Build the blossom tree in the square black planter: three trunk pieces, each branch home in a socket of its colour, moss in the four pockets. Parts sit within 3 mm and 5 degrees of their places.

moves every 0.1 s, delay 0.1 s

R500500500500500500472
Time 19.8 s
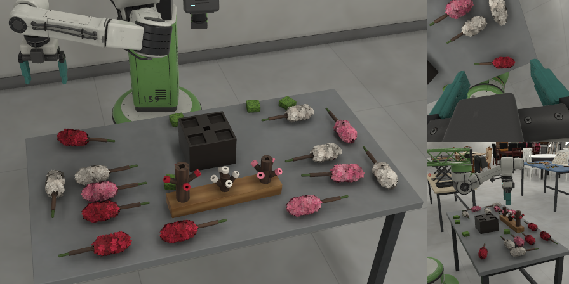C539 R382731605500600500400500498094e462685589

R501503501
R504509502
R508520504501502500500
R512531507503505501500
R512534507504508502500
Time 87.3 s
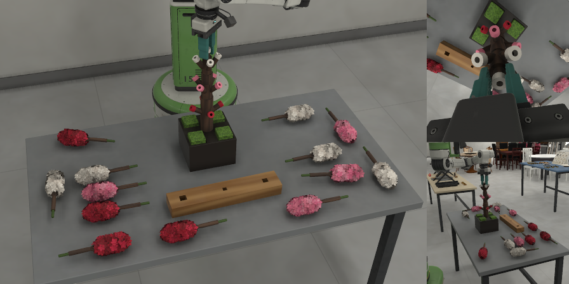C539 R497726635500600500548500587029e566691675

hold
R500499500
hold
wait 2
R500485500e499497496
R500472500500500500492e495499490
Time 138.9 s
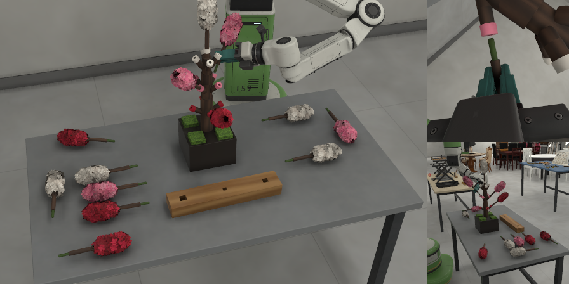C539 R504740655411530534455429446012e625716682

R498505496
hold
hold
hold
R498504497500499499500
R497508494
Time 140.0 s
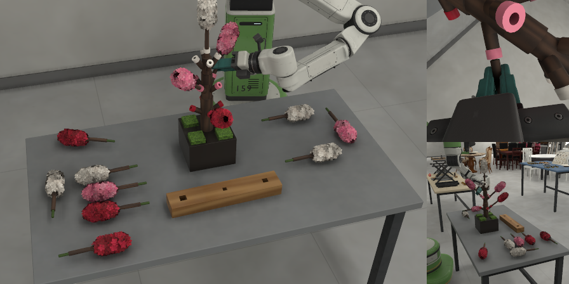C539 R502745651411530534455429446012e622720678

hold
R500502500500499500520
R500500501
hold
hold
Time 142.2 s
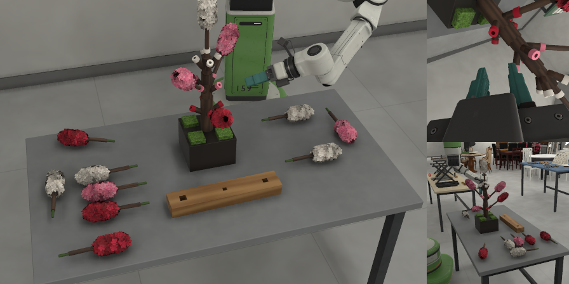C539 R532755640412546510466453419032e631704699

R541527516509485490500
R539528523509485490500e495491546
R535528531509485490500e489498554
R530528537509485491500e481507561
R525528541509486490500e474511564
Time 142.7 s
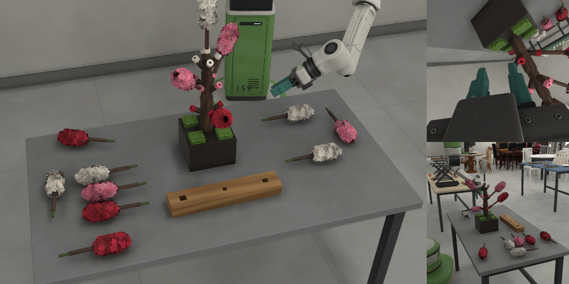C539 R553769650421561495484472405032e630698721

R519530543509486490500e467515563
R514532542509485490500e467509554
R509535539509485490500e468508544
R505537532509485490500e471511533
R502539524509486490500e479512520
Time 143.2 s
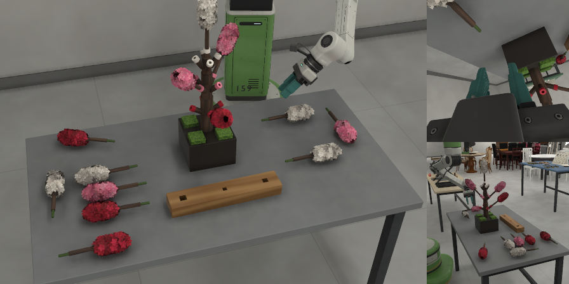C539 R562786671435575486508488401032e614703751

R501536514509487491500e490511507
R500532507508488491500
R498525502506491494500
R498517500504494496500
R499509499
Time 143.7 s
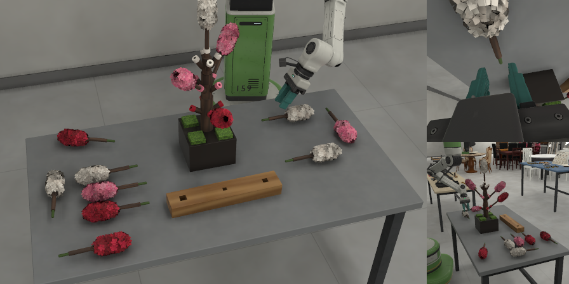C539 R562803679450585484529499404032e607710756

hold
R500500500
hold
hold
R496511499
R493522497
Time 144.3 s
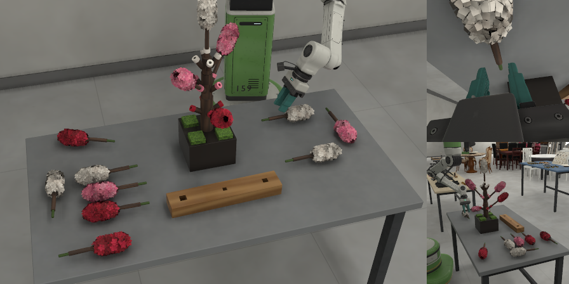C539 R562806678452587485531500405032e607711756

R491526496e486527498
R493524498500500500475e478528504
R494519499e478524505
R496514499e484518503
R498508499e491510502
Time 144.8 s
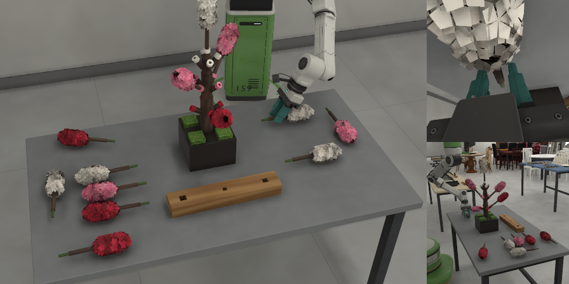C539 R558818677452586485531500405032e600723755

hold
hold
hold
hold
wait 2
R500490500
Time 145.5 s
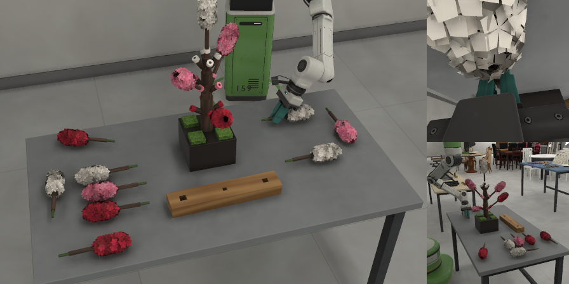C539 R558819677452586485531500405012e597726756

R500479500
R502468500497503500500
R504462499493507500500
R507463497489511500500
R507467496487513501500
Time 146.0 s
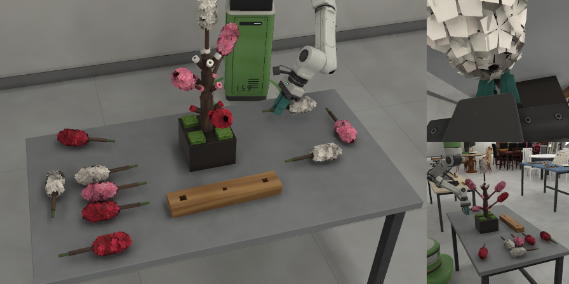C539 R559808677452586483527496404012e600719759

R508470496485514501500
R508471495485514500500
R508470494485514500500
R508469494485514501500
R509467493485514501500
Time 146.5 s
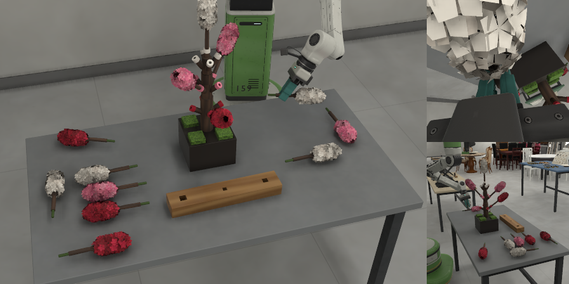C539 R563791674446580475503471404012e601708763

R509465491485514500500
R508463489485514500500
R508461488485514500500
R508458487486514500500
R507457485486514500500
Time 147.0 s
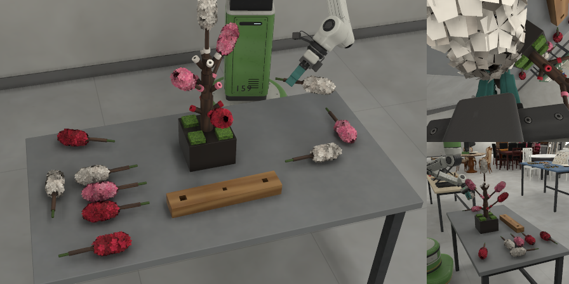C539 R567773669438572469480447418012e601703766

R505456483485514501500
R503455481485514501500
R501453479485513501500
R499453477485513501500
R496453475485514500500
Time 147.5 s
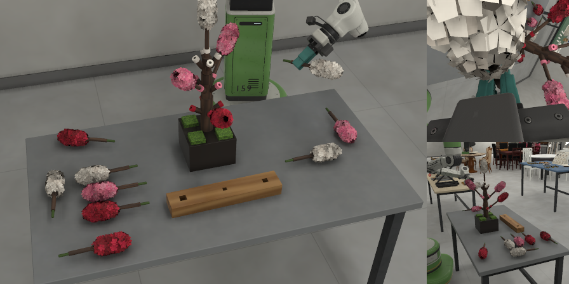C539 R570749660430563468462428442012e606701761

R493453473485514500500e524499471
R489453471485514501500e525501468
R486455470485514501500e526500462
R482457468485513501500
R478458467485513500500
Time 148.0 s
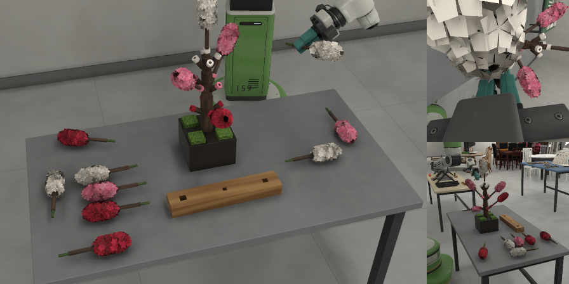C539 R566725646422555471451417474012e618701746

R473461466485513500500
R469465466485514501500e522498441
R465469466485514501500e518499437
R461473466485513500500e513499434
R457478468485513501500e507502433
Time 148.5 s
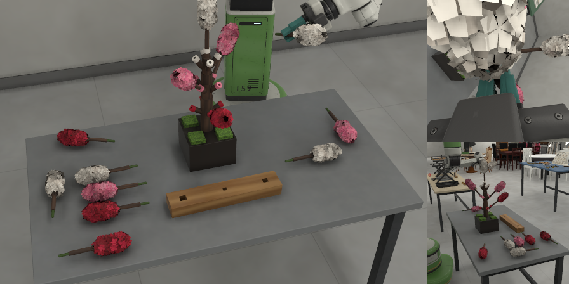C539 R552705629415548478449414509012e630700716

R454483470485513501500e502501433
R451490473485513500500e497503434
R448496476485513500500e491504435
R447504482485514500500e486508439
R448511488485514500500e482513446
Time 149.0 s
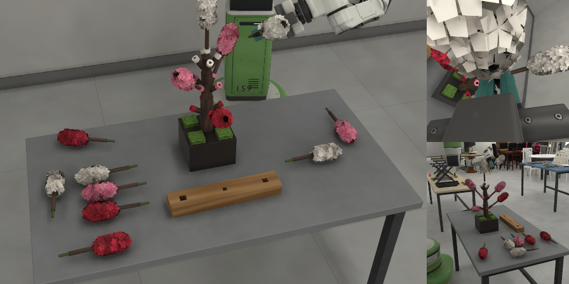C539 R527698614410543488456421543012e630701680

R452519496485513500500e480518457
R457525503485513500500e480521468
R465528511486512500500e483522480
R475527515487511499500
R485521514490508499500
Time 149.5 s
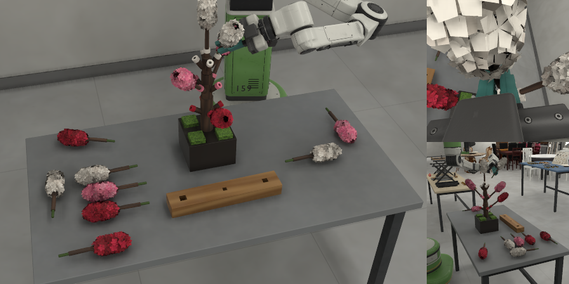C539 R503708613409541499471436571012e620710659

R493515511494506499500
R498508506
R500503503
hold
hold
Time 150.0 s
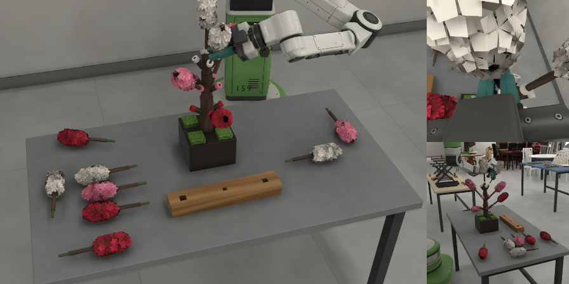C539 R499715618409542503477444580012e618715659

hold
R499503502
R498506504500499500500
R498508505
R499508506
R499506504
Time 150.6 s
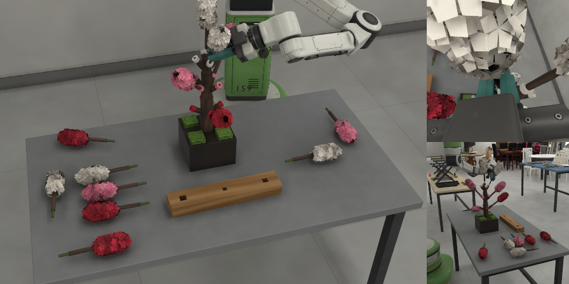C539 R498717619409542502476444579012e618717661

hold
hold
hold
R499505503
R498509505
R498512506
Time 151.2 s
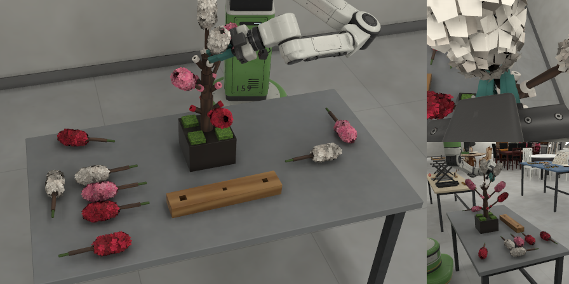C539 R498718620409541502476444579012e618718662

R498512506
R498511506
R498509505500501499500e500502502
Re501499500
hold
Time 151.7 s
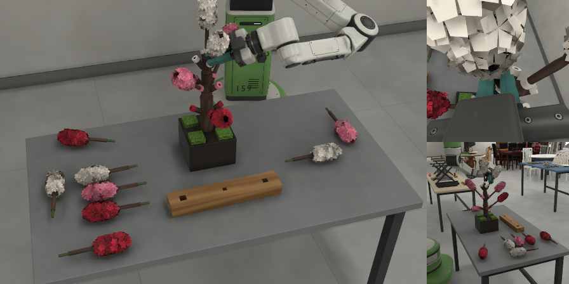C539 R498722623409541503477443579012e617721665

hold
R500502500
R501500499500501499520
hold
R500499500
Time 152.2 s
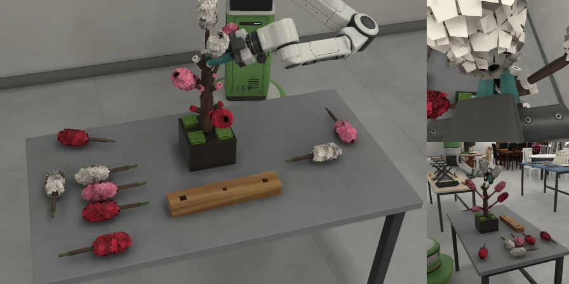C539 R498723622409541504477443579012e617721664

hold
hold
hold
hold
hold
R511495500
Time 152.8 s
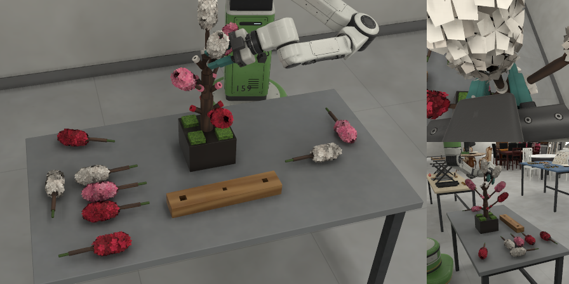C539 R498722622409542504477443579032e618721664

R521491499
R525494500
R523502501e507501521
R527515502499500498500e507504528
R534528503499501495500e507506534
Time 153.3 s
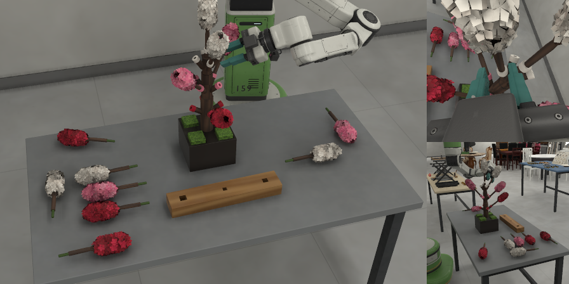C539 R508721623409542503477444579032e621721671

R538538504497502491500e507500532
R539543505496503486500
R540545504495503484500
R540544503495503484500
R540544502495503485500e508488518
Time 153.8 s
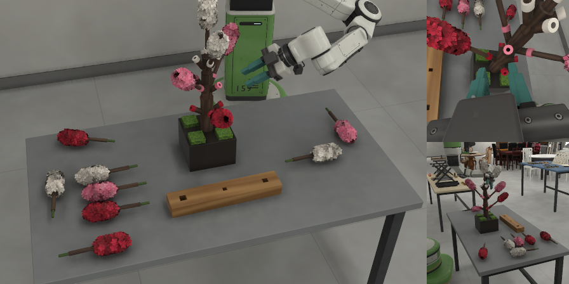C539 R528742624420559503470455584032e624720687

R540544502495503485500
R541544501495503485500
R541543500495503485500
R541543498495504485500e504492508
R541543497494504485500e503492505
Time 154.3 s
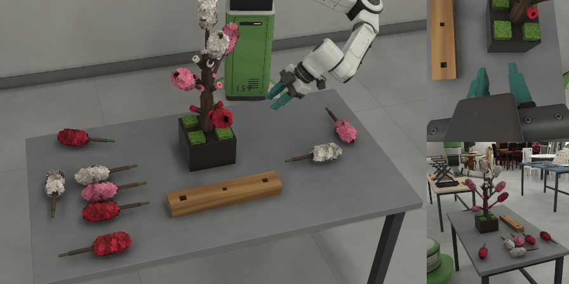C539 R549765625438578501465471589032e627716696

R540543495494504484500
R539544494493503483500
R536546494493504483500
R533547495493504485500
R526545496494504488500
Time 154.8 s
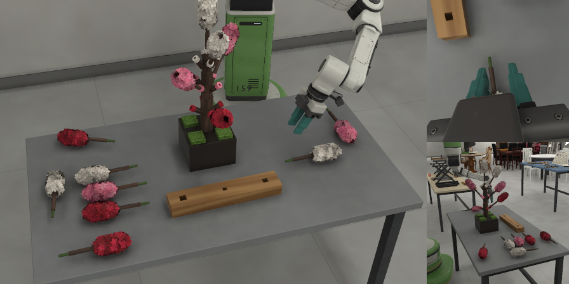C539 R569789622462592494466492594032e628714698

R520542498495502492500e495511501
R511532499
R505521500
R501509500
R500503500
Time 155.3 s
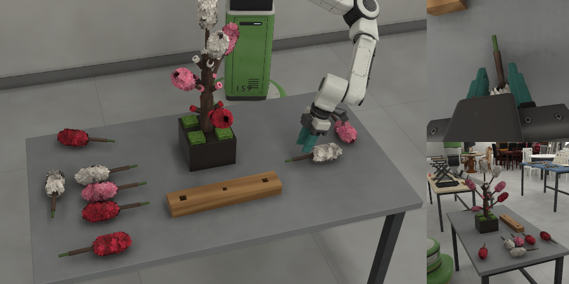C539 R577806621470595490469500595032e625720698

hold
hold
hold
R498511500
R497522499
R496527499500501500500
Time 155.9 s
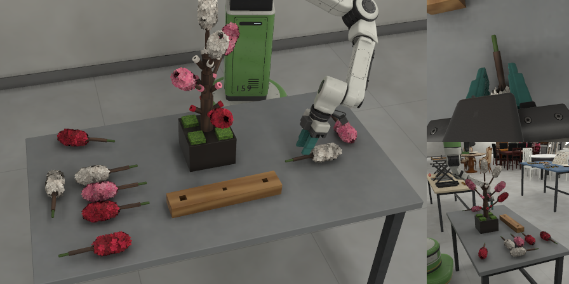C539 R576809621470595490468500595032e624721698

R496524499500501500475
R497520499
R498515499
R499508500
hold
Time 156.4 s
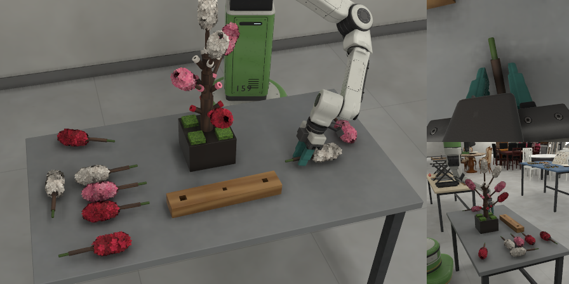C539 R575820621470595491469500595029e621728695

hold
hold
hold
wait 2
R500490500
R500479500
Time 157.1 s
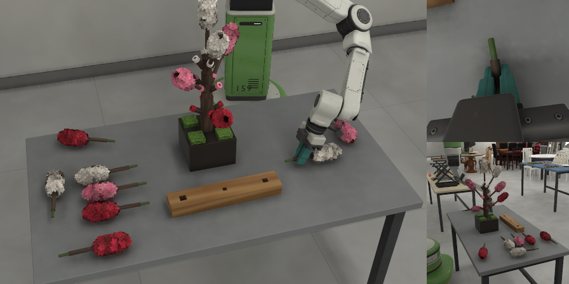C539 R575820621470595491469500595012e620728695

R498469501504498500500
R496465503509496500500
R493467503513493499500e509480479
R491472504516492499500e506483473
R489475505518491500500e503486471
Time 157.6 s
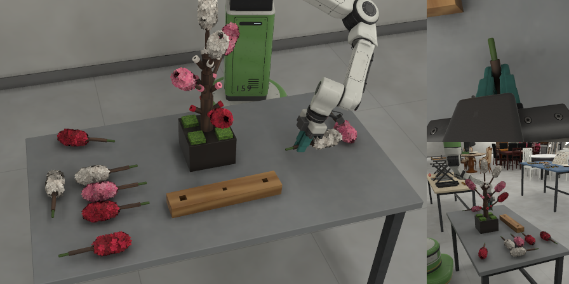C539 R573805622471596499464490593012e625720692

R488476506518491500500
R486474506518491500500
R483472507518491500500
R482468507518492499500
R480466508518492499500
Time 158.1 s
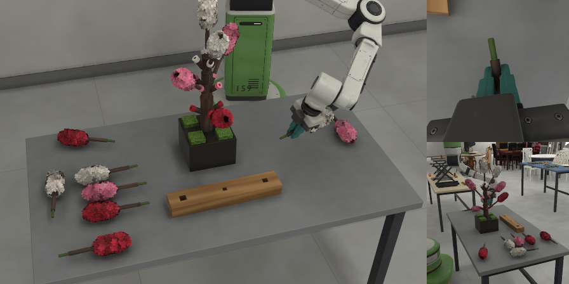C539 R566792625470592524449463578012e625715678

R478463508518491500500e498489477
R477461509518491500500
R476458510518491500500
R475456511518491500500
R474453511518491500500e497489483
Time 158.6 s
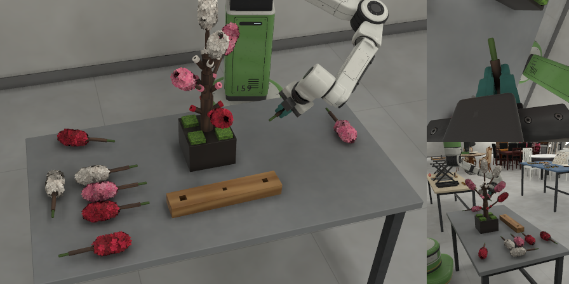C539 R555772629465581547438442553012e624709667

R474452512518492500500e497488483
R473450512518492500500e497489485
R473449512518491500500e497491488
R474448513518491500500e497491489
R475449513518491500500e498491491
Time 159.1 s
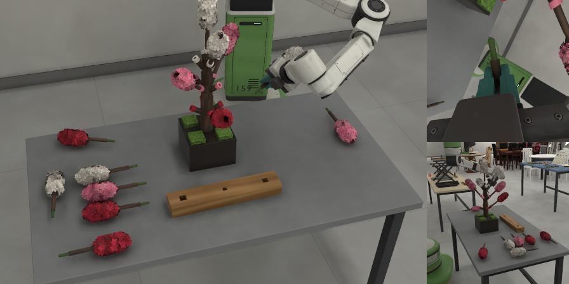C539 R541747635457563564432431523012e622704659

R476450513519491500500e499492493
R476451512519491501500e499493494
R477455511518491501500e499493495
R478459510518491500500
R479465508518491500500
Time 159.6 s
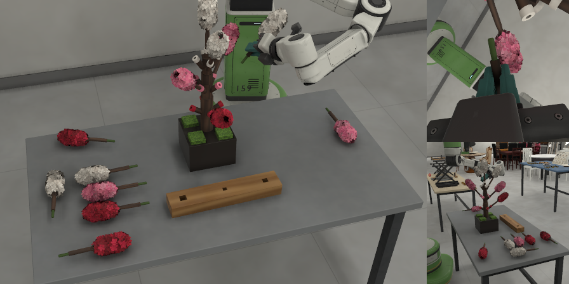C539 R529721641446541574430429489012e622699655

R480472506518491500500
R481481504518491500500
R482489502518492500500e496518502
R483499499518492499500e493531505
R484507498516493499500e490538507
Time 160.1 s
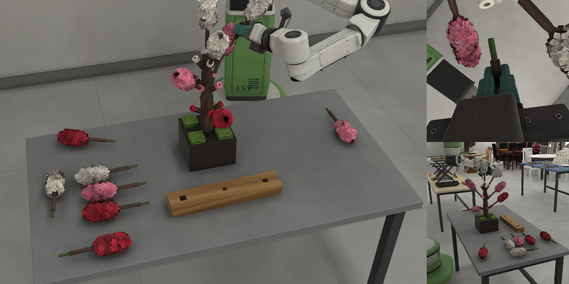C539 R519708644435518574434439457012e621702654

R486512497510495500500e488536505
R489512497505498500500e490524501
R493508498502499499500
hold
hold
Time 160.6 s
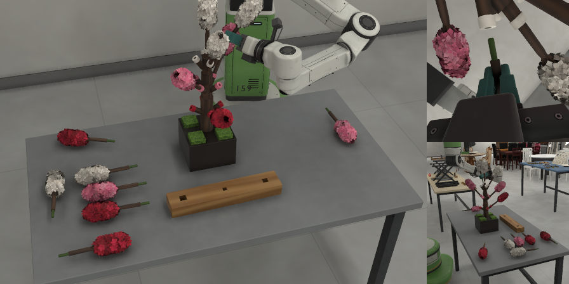C539 R512713643430506571437448442012e616716656

hold
R498503499501500501500
R496506498
R495509498
R495509499
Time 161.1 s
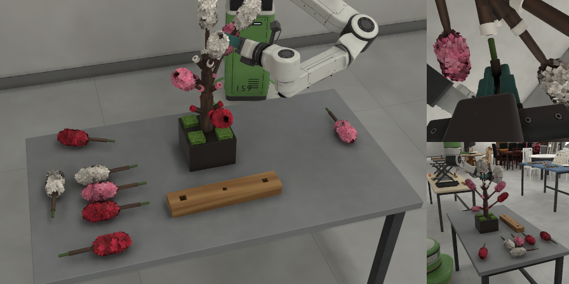C539 R511715642430505571437448442012e615717656

R496506500
hold
hold
R497505499
R495509499
R493512498
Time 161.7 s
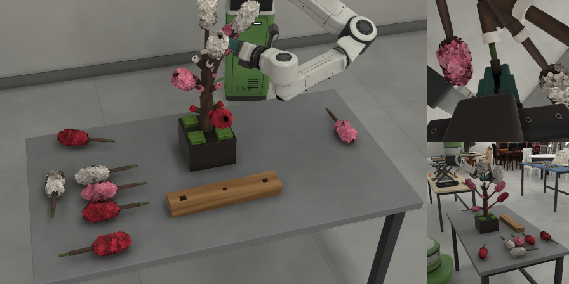C539 R510717642430504571437448442012e614719655

R494512498499500498500
R494511499
R495509499
hold
hold
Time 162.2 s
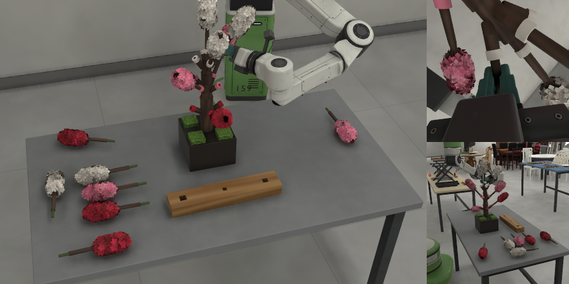C539 R507721641430505572437448442012e612721653

hold
R500502500
R501500500500500500520
hold
hold
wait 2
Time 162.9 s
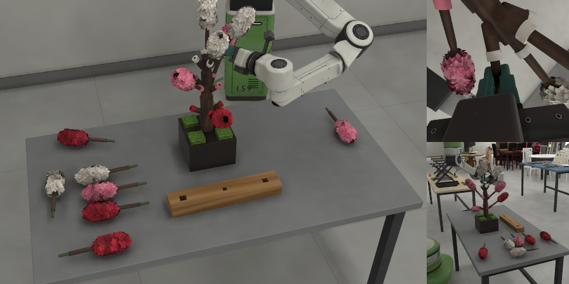C539 R507721641430504572437448442012e611722654

hold
hold
hold
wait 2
R508499492
R516499484e504491498
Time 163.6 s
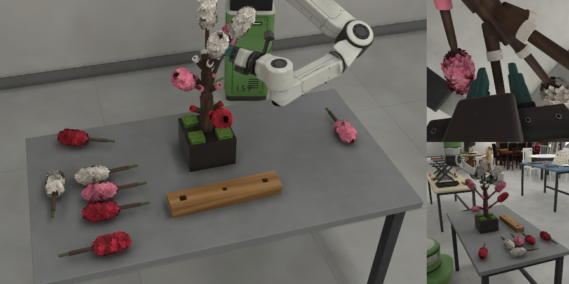C539 R508721641430504572437448442032e612721654

R521503482
R522510485499500499500
R527523490497498496500
R532535495495496492500e515493519
R538541501492494489500e520489527
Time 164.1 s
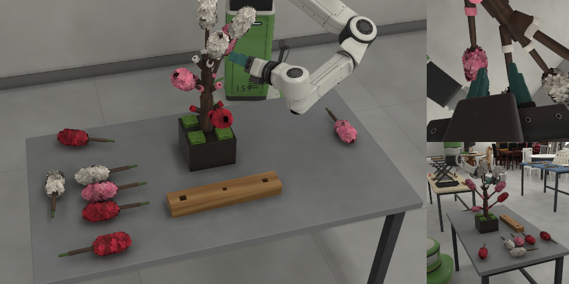C539 R520728634429509570436449442032e614719655

R541542507491495487500e521487531
R543541512491496487500e520487534
R544539516491497487500
R545535519491498488500
R545532521492499489500
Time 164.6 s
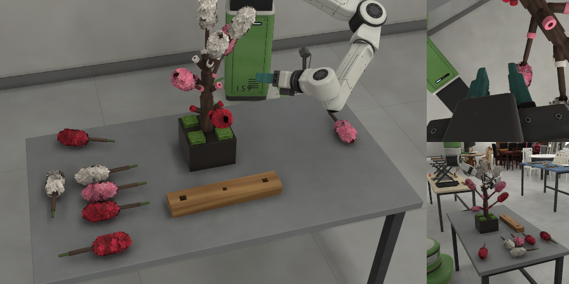C539 R542749639428535561431455444032e624713672

R546531523492499490500e512486538
R547529525492500491500e511484538
R547528526492501491500
R546527526492501491500
R546527527491502491500
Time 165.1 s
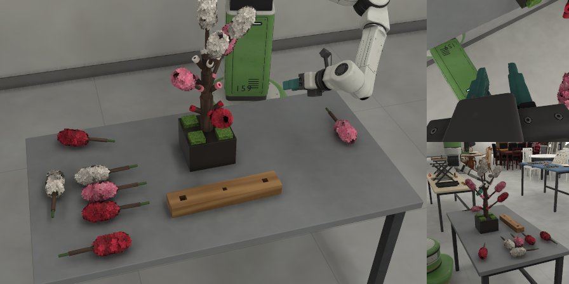C539 R566765652435554553424459450032e630706692

R547527527491502492500e502488535
R546528527491503492500e501488533
R546528526491503492500e499490532
R545530525490504492500e497493532
R545532524489504492500e495497530
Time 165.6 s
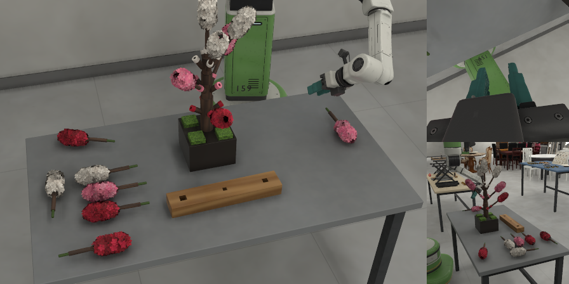C539 R590779666446571545417463459032e631701711

R543535523490504493500e494501526
R540537521492504494500e494506519
R535538518e494512510
R528537515498501499500e495516502
R518530510
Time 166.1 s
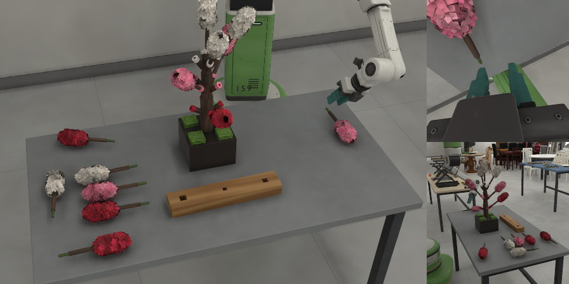C539 R611798676455581538411465469032e628703722

R509520505
R503510502500500499500
hold
hold
hold
